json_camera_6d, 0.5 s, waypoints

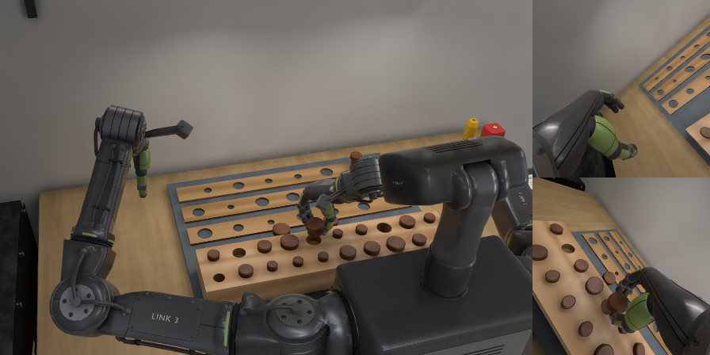R 110 101 1347, -5 77 64, -64 -51 57, 35, tips 15 22 124, 24 72 125, 6 72 125, -10 42 56, -22 42 51. L -249 -1 1218, -3 77 64, 18 63 -75, 71, tips 15 -4 124, 23 -89 125, 6 -90 125, -10 -40 66, -22 -39 59. Base. Camera 1035, 3 -79 -61
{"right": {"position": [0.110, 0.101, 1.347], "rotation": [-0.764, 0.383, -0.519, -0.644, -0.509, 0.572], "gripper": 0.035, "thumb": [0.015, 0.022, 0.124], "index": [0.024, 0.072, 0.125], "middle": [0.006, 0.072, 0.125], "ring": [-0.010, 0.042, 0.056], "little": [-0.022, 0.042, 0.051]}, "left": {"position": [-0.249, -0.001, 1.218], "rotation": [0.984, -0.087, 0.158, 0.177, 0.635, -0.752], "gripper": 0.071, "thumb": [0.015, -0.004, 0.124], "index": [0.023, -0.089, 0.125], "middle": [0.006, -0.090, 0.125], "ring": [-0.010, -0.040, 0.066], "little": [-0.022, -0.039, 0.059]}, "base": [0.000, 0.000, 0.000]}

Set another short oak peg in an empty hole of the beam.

{"right": {"position": [0.110, 0.104, 1.347], "rotation": [-0.758, 0.386, -0.526, -0.651, -0.500, 0.571], "gripper": 0.020, "thumb": [0.016, 0.038, 0.120], "index": [0.023, 0.064, 0.123], "middle": [0.006, 0.064, 0.123], "ring": [-0.010, 0.042, 0.056], "little": [-0.022, 0.042, 0.051]}, "left": {"position": [-0.249, -0.002, 1.218], "rotation": [0.984, -0.086, 0.158, 0.177, 0.635, -0.752], "gripper": 0.071, "thumb": [0.015, -0.004, 0.124], "index": [0.023, -0.090, 0.125], "middle": [0.006, -0.090, 0.125], "ring": [-0.010, -0.040, 0.066], "little": [-0.022, -0.039, 0.059]}, "base": [0.000, 0.000, 0.000]}
